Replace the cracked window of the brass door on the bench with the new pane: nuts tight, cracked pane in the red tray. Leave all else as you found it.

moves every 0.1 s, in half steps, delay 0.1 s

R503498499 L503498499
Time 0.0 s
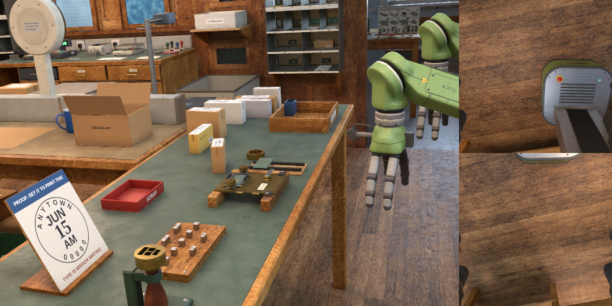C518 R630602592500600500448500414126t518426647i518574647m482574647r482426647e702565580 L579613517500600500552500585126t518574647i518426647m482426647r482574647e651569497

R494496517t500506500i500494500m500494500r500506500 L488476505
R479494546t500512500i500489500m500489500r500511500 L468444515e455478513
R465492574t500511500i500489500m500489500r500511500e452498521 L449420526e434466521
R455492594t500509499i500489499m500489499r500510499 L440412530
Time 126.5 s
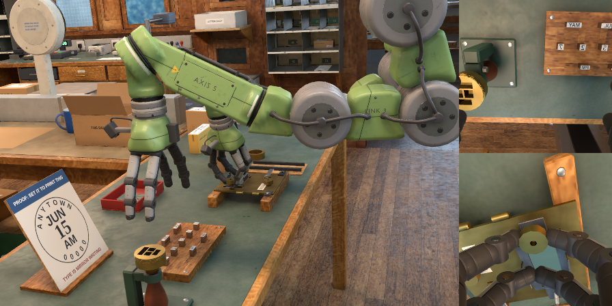C518 R495619571516598515430500571018t518482646i518516646m482505642r482493643e560576554 L462589470500600500534500594126t518574647i518426647m482426647r482574647e534554461

R505498498500528500500i499481492m500492496r500508496e496480503
Rt500513495i499480492r500509496
Ri499480492
Ri499481492r500508496
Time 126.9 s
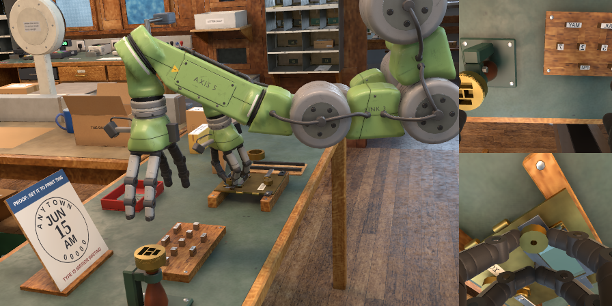C518 R495619571518597513439500579018t518482646i518516646m482505642r482494643e560573554 L462589470500600500534500594126t518574647i518426647m482426647r482574647e534554461

Rt500510496i499485494m500494497r500506497
R504498500500496500500t500503499i500495498m500498499r500502499
R504496502500486500500t500499500i500501500m500501500r500499500
R500494504500446500500t500498500m500501500r500499500
R495496506499404502500t500498500i500501500m500502500r500498500
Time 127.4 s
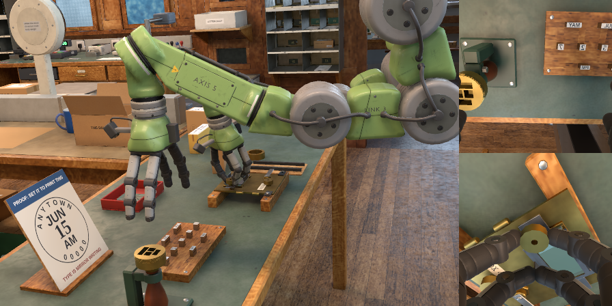C518 R495619571517597515432500574021t518481646i518518646m482506643r482492643e561574554 L462589470500600500534500594126t518574647i518426647m482426647r482574647e534554461

R493498505499384502500t500498500i500501500m500502500r500498500
R490500502500380500500t500497500i500502500m500503500r500497500
R487498500500378500500t500499500i500501499
R487498498500378500500t500501500i500501499
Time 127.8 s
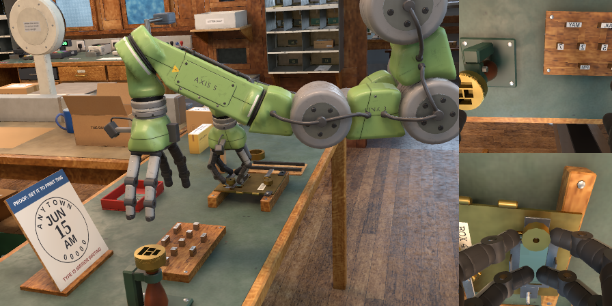C518 R493619572502598522401500510026t518478646i518520646m482508643r482490643e566577553 L462589470500600500534500594126t518574647i518426647m482426647r482574647e534554461

R488500496500380500500
R490500493499380502500t500501500m500505501r500495501
R494498490499378502500i500500501m500509503r500492502
R496498489500378500500t500499500i500501501m500509503r500492503
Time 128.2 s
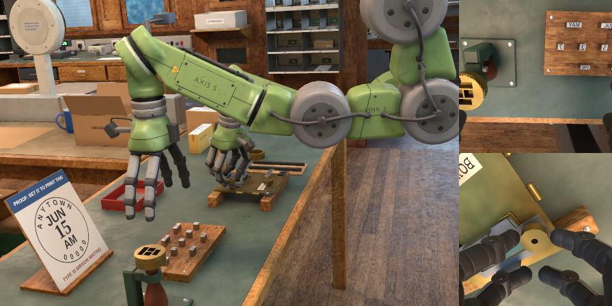C518 R489619571483598513437500422026t518479646i518521646m482512643r482487643e575579553 L462589470500600500534500594126t518574647i518426647m482426647r482574647e534554461

R498498486500380500500m500507503r500494503
R501498485499380502500m500505501r500496501
R504500487499378502500m500503501
R506500487500378500500r500498500
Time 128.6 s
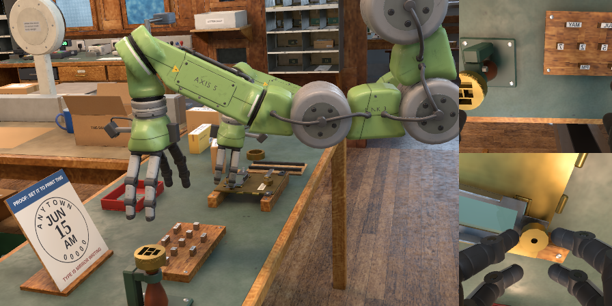C518 R489618568478598497510499400027t518478646i518522646m482520646r482480646e575578555 L462589470500600500534500594126t518574647i518426647m482426647r482574647e534554461

R510498489500378500500
R513498491500378500500
R515498492499378502500
R515498496499378502500
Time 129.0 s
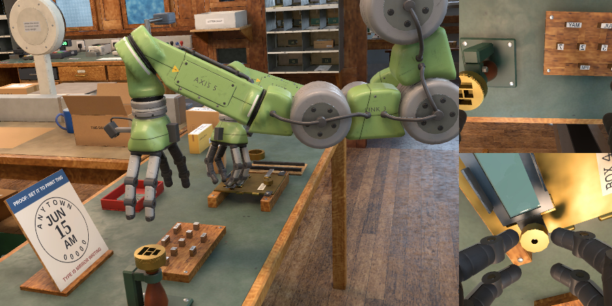C518 R491619565490597480589499454027t518478646i518522646m482522647r482478646e570571558 L462589470500600500534500594126t518574647i518426647m482426647r482574647e534554461

R516498499500378500500
R515498501500378500500
R515498505499378502500
R514500507499378502500
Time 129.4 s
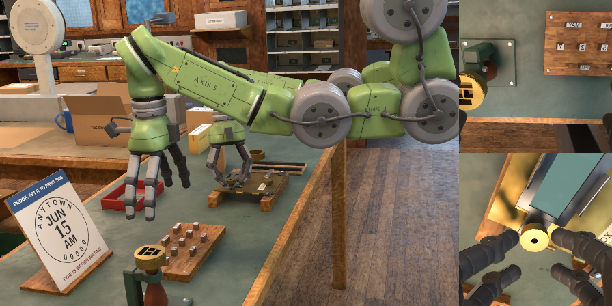C518 R494619565507597478596499529027t518478646i518522646m482522647r482478646e564564559 L462589470500600500534500594126t518574647i518426647m482426647r482574647e534554461

R513498509500378500500
R510498512500378500500
R507498513499378502500
R504500513499386502500e497496487
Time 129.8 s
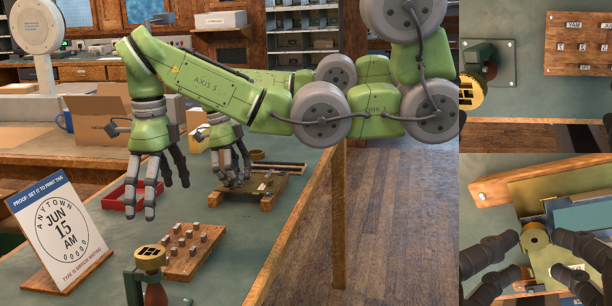C518 R496619567522597493527500596027t518478646i518522646m482522647r482478646e559554557 L462589470500600500534500594126t518574647i518426647m482426647r482574647e534554461

R503498508500428500500e500508491
R503498504500472500500
hold
hold
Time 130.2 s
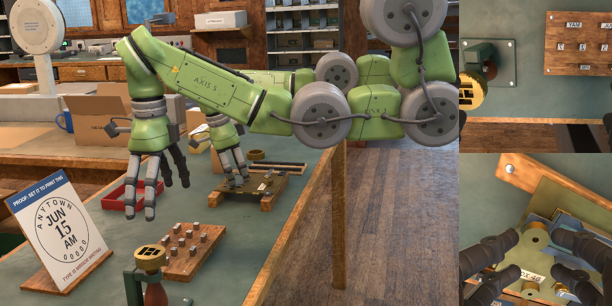C518 R497618569522597503484501599027t518478646i518522646m482522647r482478646e559555556 L462589470500600500534500594126t518574647i518426647m482426647r482574647e534554461

hold
hold
R501500498502504501500t500504500i500495500m500495500r500504500
R501500498502514501500
R501500494502554501500t500504500m500495500r500504500
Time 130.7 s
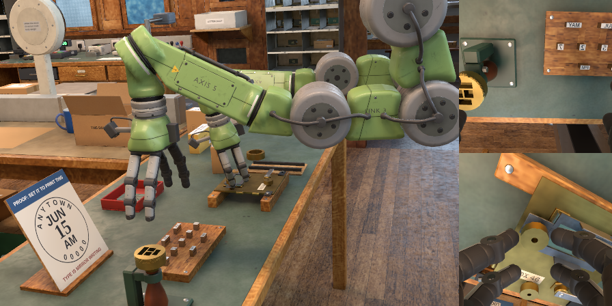C518 R497619569522597503485500599026t518479646i518521646m482521647r482479646e559555556 L462589470500600500534500594126t518574647i518426647m482426647r482574647e534554461

R501500489500596500500t501500500i500499500m500499500r500501500
R500500487500618500500t500508497i500487495m500488495r500511496
R497498487499622502500t500516493i500476489m500477489r500522490
R495498488499622502500t500522489i500468483m500471484r500529485
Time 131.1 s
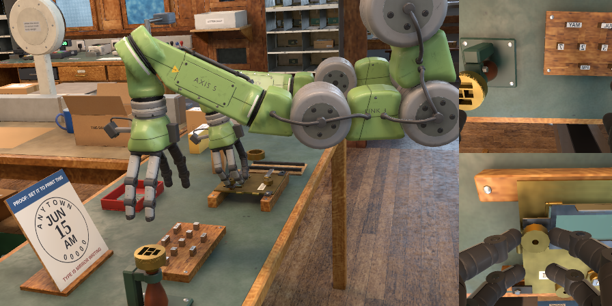C518 R496619567520598491542500591021t519481646i518518647m482515646r482484646e559559558 L462589470500600500534500594126t518574647i518426647m482426647r482574647e534554461

R491498491500622500500t500521490i500469484m500481489r500520489
R490498493500622500500t500521491i500469485m500483491r500517491
R488498496500622500500i500470486m500484492r500517492
R487498498500622500500t500520491r500516492
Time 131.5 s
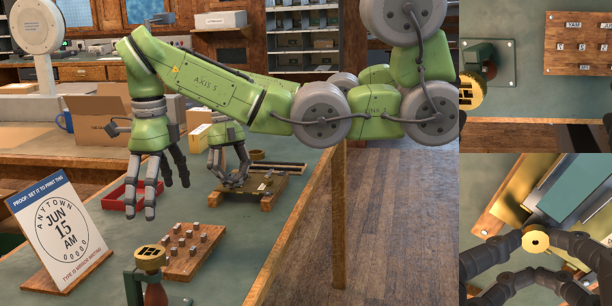C518 R493619565506598479597500525017t518483645i518517646m482504641r482494641e564569559 L462589470500600500534500594126t518574647i518426647m482426647r482574647e534554461

R487498503500622500500t500519491i500471486m500485492
R488498505500622500500t500517492i500473487m500487493r500514493
R490498506502622501500t500516493i500475488m500488494r500512494
R493498510502624501500t500515494i500476490m500489495r500511495
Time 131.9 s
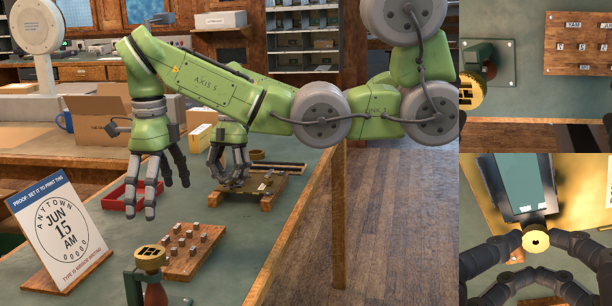C518 R490619565487598482581500441017t518484646i518517646m482504642r482494642e570579557 L462589470500600500534500594126t518574647i518426647m482426647r482574647e534554461

R494498513499624502500m500490495r500510495
R496498513499622502500i500477490
R500498513500622500500t500514495i500478491m500491496r500509496
R503498513500622500500i500479491m500492496
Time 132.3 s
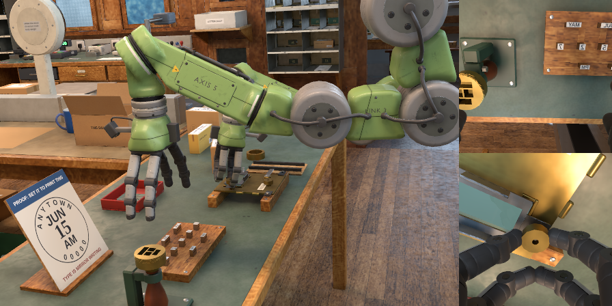C518 R489619568478597499505500400018t518483646i518517646m482505642r482494642e574584555 L462589470500600500534500594126t518574647i518426647m482426647r482574647e534554461

R504498513502622501500t500514495i500480492r500508497
R510498512502624501500t500513495i500481493m500493497r500507497
R513498511500624500500i501483493m500495497r500506497
R513498509500624500500t500512496i501484494m500496499r500505498
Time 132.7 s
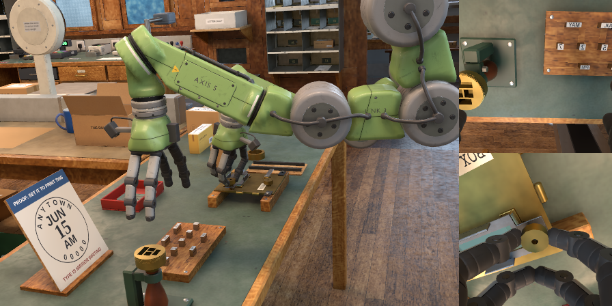C518 R490619571487597518418500442018t519483646i518517646m482505642r482493643e570585553 L462589470500600500534500594126t518574647i518426647m482426647r482574647e534554461

R513498504500622500500t500511496i501485494m500497499r500504498
R515498501500622500500r500503499
R514498498500622500500t500510496i501486495m500497499r500502499
R513498496500622500500i501487495m500498499
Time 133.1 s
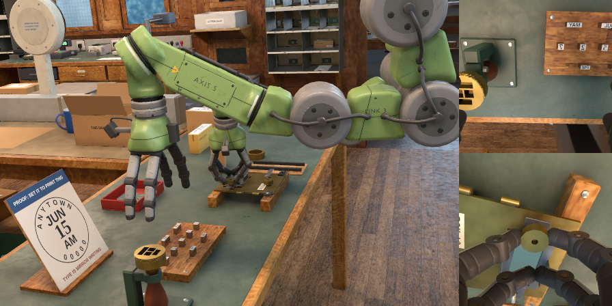C518 R493619572503597522401500516019t519482647i518517646m482506643r482493643e564582553 L462589470500600500534500594126t518574647i518426647m482426647r482574647e534554461

R513498493500614500500i501488495r500501499
R509498496500574500500i501488496r500502499
R505498498t500511496i501487495m500497499r500503499
Ri501487495
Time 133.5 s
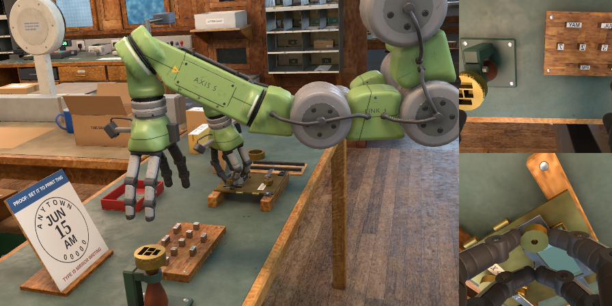C518 R495619571518597514440500580019t519482646i518517646m482506643r482492643e559574554 L462589470500600500534500594126t518574647i518426647m482426647r482574647e534554461

Rt500510497i501488496m500499500r500502500
Rt500506498i501493498m500504501r500497501
Ri501494498
Rt500505498i501494498m500504501r500496501
R501498503i501494498e499490502 Le497502501
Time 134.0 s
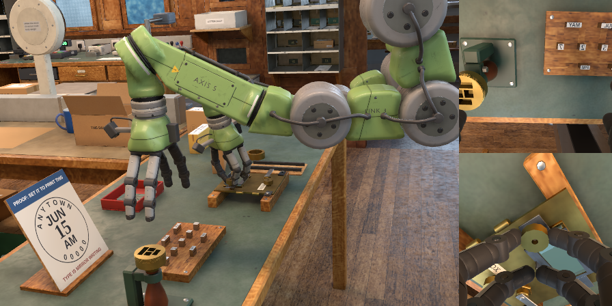C518 R496619571518597514440500580019t519482647i518517647m482508644r482491644e560574554 L462589470500600500534500594126t518574647i518426647m482426647r482574647e534554461

Rt500506498i501492497m500500501r500499500
Rt500507497i501491497m500498499r500502499
R504498502t500510497i501488496m500494498r500506498
Rt500509497i502491497m500497499r500503499
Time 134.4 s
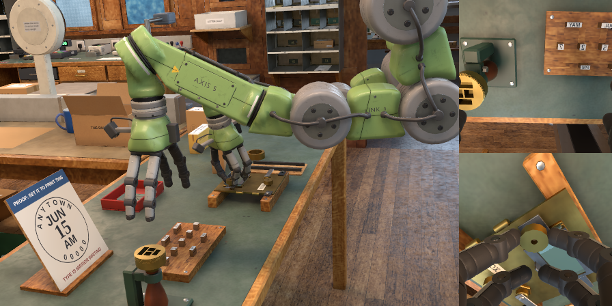C518 R495619571518597514440500580020t519481647i518517646m482509644r482489644e560573554 L462589470500600500534500594126t518574647i518426647m482426647r482574647e534554461

Rt500504499i501495499m500500501r500500501
R502498501500496500500t500499500i500501500m500503501r500497501
R500498504500468500500t500499500m500503501r500496501
R496498507500424500500t500498499i500502499m500504500r500496500
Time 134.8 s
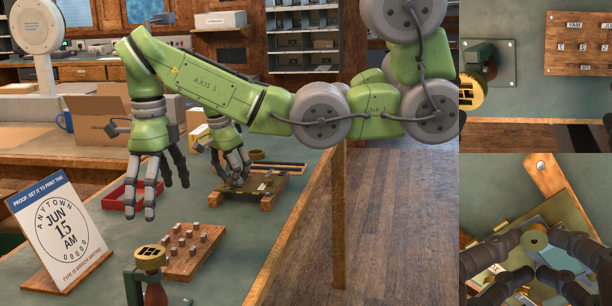C518 R495619571518597514437500577021t519480647i518518647m482508644r482490644e560573554 L462589470500600500534500594126t518574647i518426647m482426647r482574647e534554461

R493498505500392500500t500498500i500502500m500504500r500496500
R489498504500380500500t500497500i500503500m500504500r500496500
R487498503500378500500
R488500501500380500500t499500500i500502500m500506501r500496501
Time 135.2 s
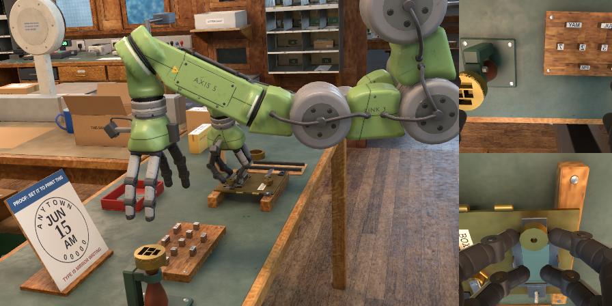C518 R493618572505597522402500522025t519478647i518520646m482512644r482486644e565576553 L462589470500600500534500594126t518574647i518426647m482426647r482574647e534554461

R490500497500380500500t500501500m500507502r500495502
R490500493500378500500m500507502r500495502
R491500491500378500500r500496501
R494498490500380500500m500503501
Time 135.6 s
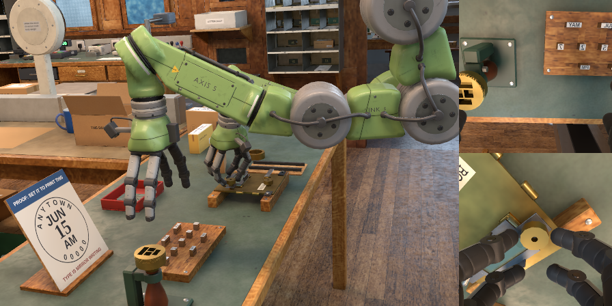C518 R490619572486597518421500438027t518478647i518521646m482519646r482481646e573578553 L462589470500600500534500594126t518574647i518426647m482426647r482574647e534554461

R497498487500380500500
R501500485500378500500r500499500
R503500486500378500500
R504498487500378500500
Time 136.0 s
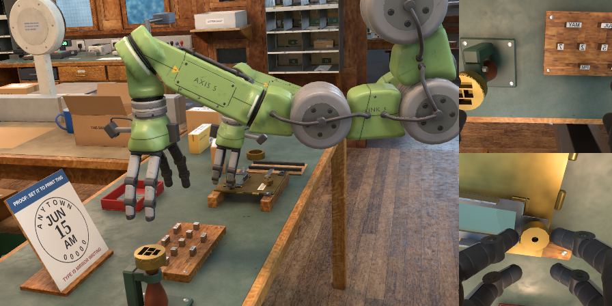C518 R488619568478597498509500400027t519478647i518522646m482521647r482479646e576577555 L462589470500600500534500594126t518574647i518426647m482426647r482574647e534554461

R508498488500378500500
R512498490500378500500
R513498491500378500500
R514498494500378500500
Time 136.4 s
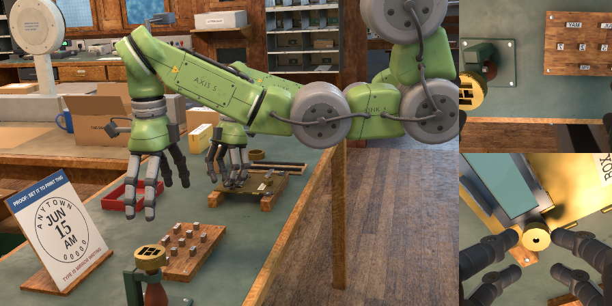C518 R490619565485597483576500435027t519478647i518522646m482521647r482478646e572573557 L462589470500600500534500594126t518574647i518426647m482426647r482574647e534554461

R515498496500378500500
R518500500500378500500
R516498504500378500500
R515498505500378500500
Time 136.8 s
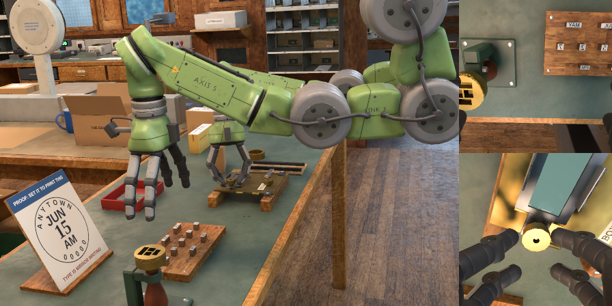C518 R493619564504597478598500518027t519478647i518522646m482522647r482478646e565565559 L462589470500600500534500594126t518574647i518426647m482426647r482574647e534554461

R514498507500378500500
R513500511502378501500
R507498513500378500500
R504498513500378500500e490490488
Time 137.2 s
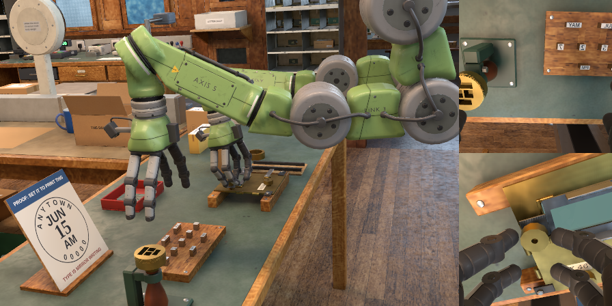C518 R496619567521598492538500592027t519478647i518522646m482522647r482478646e559554557 L462589470500600500534500594126t518574647i518426647m482426647r482574647e534554461

R504498511500404500500
R504500506500452500500
hold
hold
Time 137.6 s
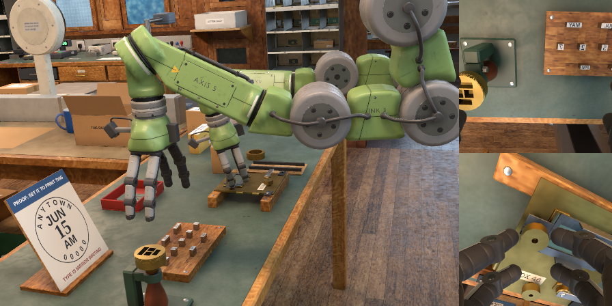C518 R496619569522597504485500599027t519478647i518522646m482522647r482478646e559554556 L462589470500600500534500594126t518574647i518426647m482426647r482574647e534554461

hold
R503498499500504500500t500505500i500495500m500495500r500504500
R504498497500514500500
R504498493500554500500t500505500m500495500
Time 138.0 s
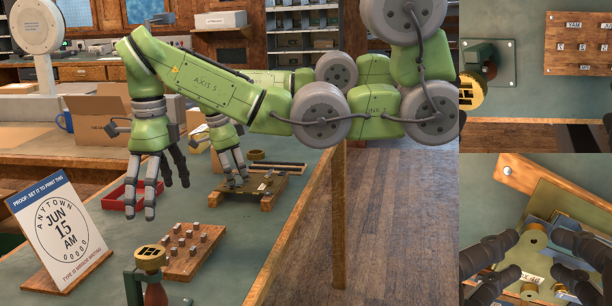C518 R496619569522597503487500599023t519480647i518520647m482520647r482480646e559554556 L462589470500600500534500594126t518574647i518426647m482426647r482574647e534554461

R501500489499596502500t500501499i500499499m500499499r500500501
R497500487499618502500t500509496i500487495m500488495r500511496
R496500489498622499500t500517492i500476489m500478489r500522490
R494498490500622500500t500522490i500470485m500473486r500528486
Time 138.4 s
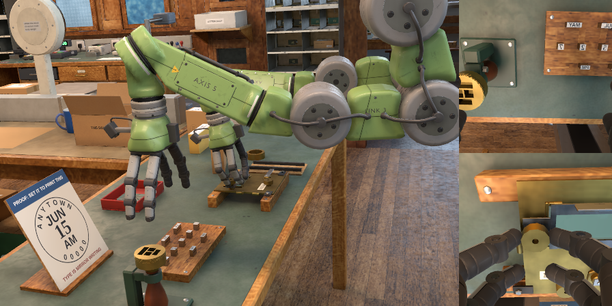C518 R496619567520598491543500590020t519482646i518518646m482515645r482483646e560558558 L462589470500600500534500594126t518574647i518426647m482426647r482574647e534554461

R491498491500622500500i500470485m500481490r500519490
R490498493500622500500i500471486m500484492r500516492
R488498496500622500500t500519492i500472487m500486493r500514493
R489498499500622500500t500518492i500474488m500487494r500513494
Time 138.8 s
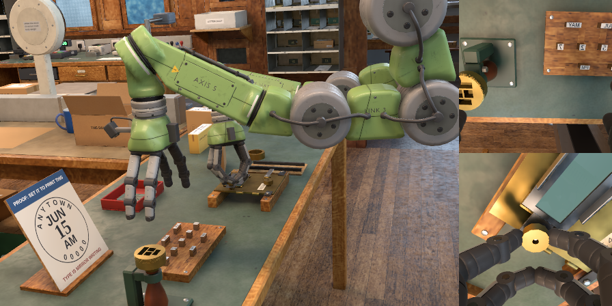C518 R493619564503597478599500513017t519484646i518517646m482504641r482494642e566571559 L462589470500600500534500594126t518574647i518426647m482426647r482574647e534554461

R487498503500622500500t500517493i500475489m500489495r500512495
R488498505500622500500t500516493i500477490m500490495r500511495
R492498507500622500500t500515494i500477491m500491496r500510496
R493498510500622500500t500514494i500479491m500492496r500508496
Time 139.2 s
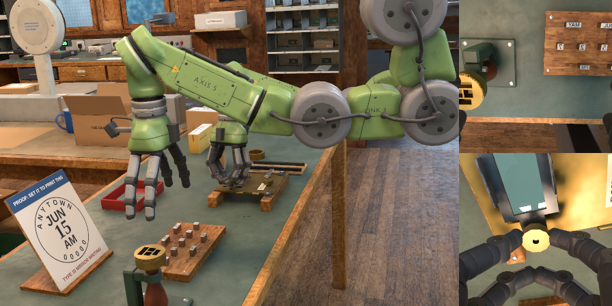C518 R490619566485597484573500432018t519484646i518517646m482505642r482493642e572580557 L462589470500600500534500594126t518574647i518426647m482426647r482574647e534554461

R495498511500622500500t500514495i500480492m500493497
R498498513500622500500t500513495i500481492m500494497r500507497
R500498513500622500500i500482493m500495498r500506498
R502498514500622500500t500512496r500505498
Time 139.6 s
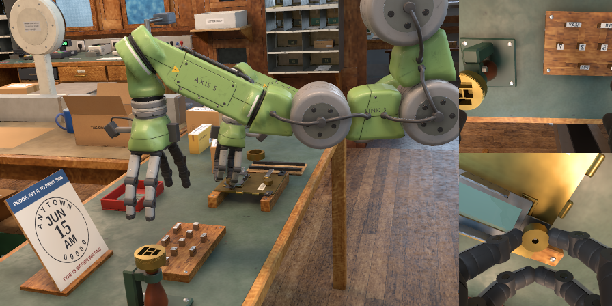C518 R489619569478598501493500400018t519483646i518517646m482505642r482493643e574584554 L462589470500600500534500594126t518574647i518426647m482426647r482574647e534554461

R507498513500624500500i500483494m500496498r500504498
R510498512500624500500t500511496i500484494
R511500510500622500500t500511496i500486495m500498499r500502499
R513500506500622500500t500509496i500487495m500499499r500501499
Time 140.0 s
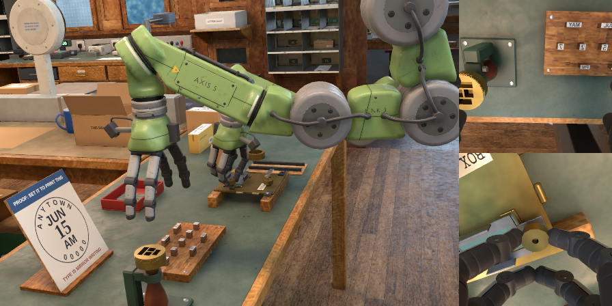C518 R490619572487598518418499443018t519483647i518517646m482505642r482493643e570584553 L462589470500600500534500594126t518574647i518426647m482426647r482574647e534554461

R513498504501622498500t500509497i500488496m500499500
R514498503501622498500m500499500r500501500
R514498498500622500500t500510496i500486495m500498499r500503499
R515498496500624500500t500511496m500497499
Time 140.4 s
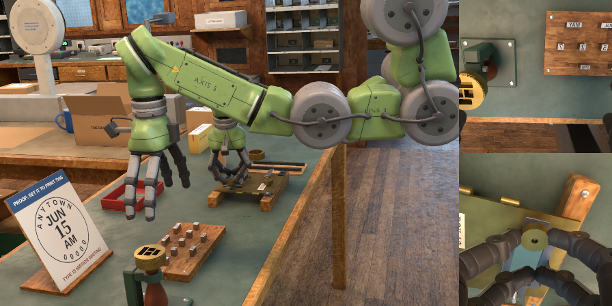C518 R493619572506597521404500527019t519482647i518517646m482506643r482492643e562580553 L462589470500600500534500594126t518574647i518426647m482426647r482574647e534554461

R514500494500614500500i500487495m500498499
R509498496500574500500t500511496r500502499
hold
Rt500510497i500488496
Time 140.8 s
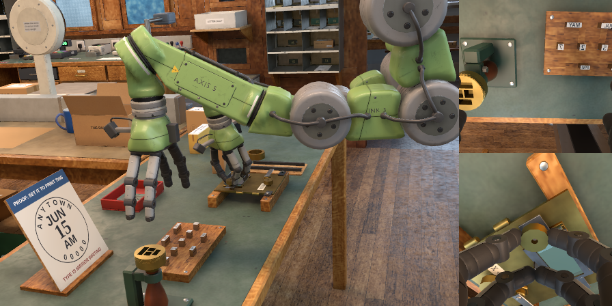C518 R496619571518597513440500580019t519482647i518517646m482506643r482492643e559574554 L462589470500600500534500594126t518574647i518426647m482426647r482574647e534554461

hold
Rt500507498i500491497m500499500r500501500
R504500502500498500500t500503499i500497499
R501500503500486500500t500499500i500501500m500501500r500499500
R499500506500446500500t500499500i500501500m500501500r500499500e512504495
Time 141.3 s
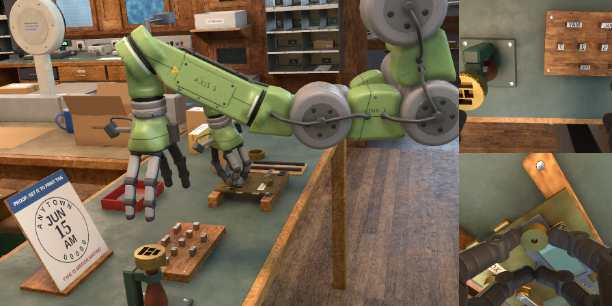C518 R496619571518597513439500579020t519482647i518517646m482506643r482492643e560574554 L462589470500600500534500594126t518574647i518426647m482426647r482574647e534554461

R494500508500404500500t500498500i500502500m500502500r500498500
R490498506499382502500t500498500i500502500m500503500r500497500
R489498504499378502500t500496499i500504500m500504500r500496500
R488498501500380500500i500503500
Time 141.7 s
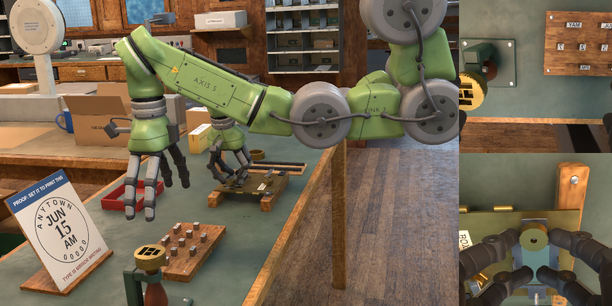C518 R493619572503598522401500512026t519478647i518520647m482509643r482489643e566577553 L462589470500600500534500594126t518574647i518426647m482426647r482574647e534554461

R488500496500380500500t500499500i500501500m500508502r500494502
R489500495500378500500t500501500m500509503r500493502
R490500493500378500500i500501500m500509503r500493502
R494498490499378502500i500501500m500506502r500495502
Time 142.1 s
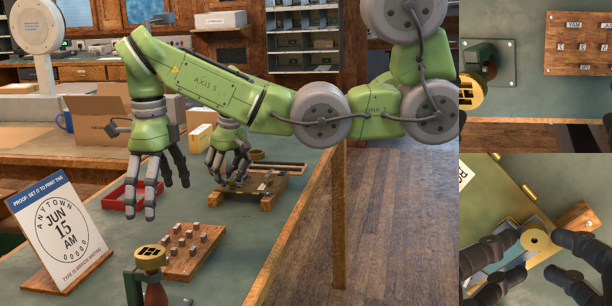C518 R489619571485598516428500430028t519477647i518522647m482518645r482482645e573579553 L462589470500600500534500594126t518574647i518426647m482426647r482574647e534554461

R496498489499380502500m500504501r500496501
R498498486500380500500
R501498485500378500500
R504500487500378500500
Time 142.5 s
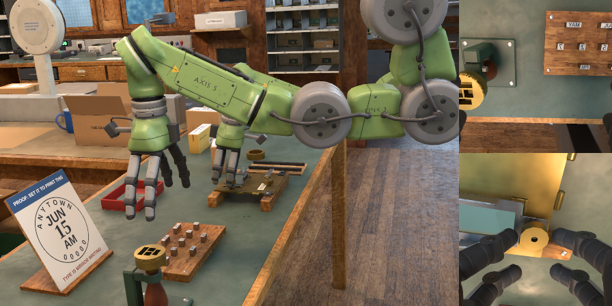C518 R488619568478598498508500400029t519478647i518522647m482521646r482478646e575578555 L462589470500600500534500594126t518574647i518426647m482426647r482574647e534554461

R506500487499378502500
R510498489499378502500
R513498491500378500500
R515498492500378500500
